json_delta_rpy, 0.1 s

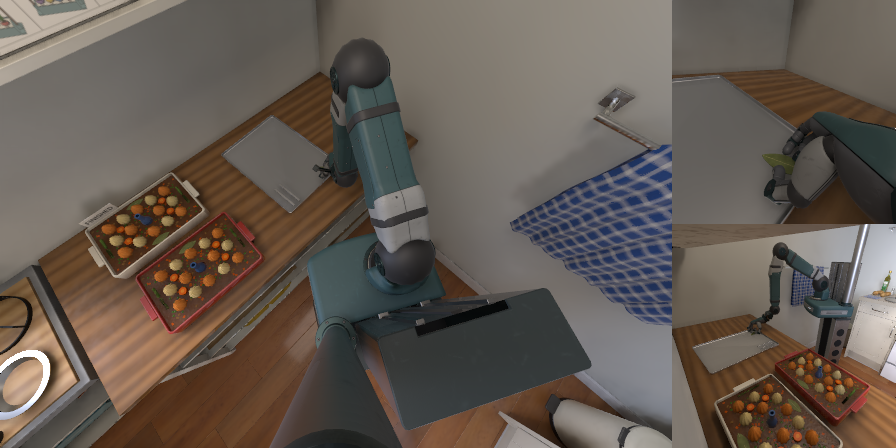R 543 72 0, 27 45 -85, 86 -51 0, 12, tips 18 26 106, 18 63 107, 7 44 74. Base. Camera -6 159 790, 35 -9 -93, -25 -97 0

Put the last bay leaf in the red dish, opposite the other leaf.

{"arm": {"position": {"x": 0.1, "y": 0.0, "z": 4.4}, "grip": 0.09, "middle": {"middle_x": 0.0, "middle_y": 0.1, "middle_z": -1.6}}}
